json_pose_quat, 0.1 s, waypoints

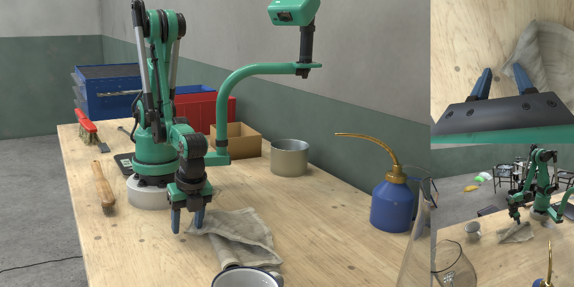R 183 56 24, -25 -7 -96, -28 96 0, 36. Camera 881 23 410, -94 12 -30, 13 99 -1
{"arm": {"position": [0.183, 0.056, 0.024], "rotation": [0.131, 0.141, -0.981, 0.019], "gripper": 0.036}}

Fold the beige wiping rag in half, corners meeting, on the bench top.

{"arm": {"position": [0.183, 0.058, 0.016], "rotation": [0.133, 0.141, -0.981, 0.017], "gripper": 0.028}}
